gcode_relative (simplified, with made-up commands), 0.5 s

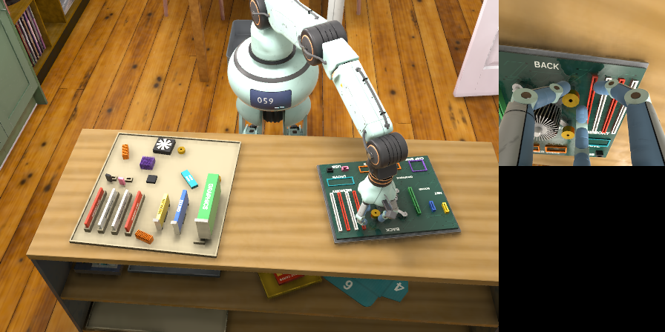R 625 303 57, 0 -1 -100, -24 -97 1, 38, tips 0 -27 147, 24 14 147, -23 13 147. Base. Camera 1474 85 1176, -67 -9 -74, -8 100 -4

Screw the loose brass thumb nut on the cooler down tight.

G91 G1 X-22.9 Y-28.2 Z0.9 A-0.2 B0.4 C0.0 S37.9
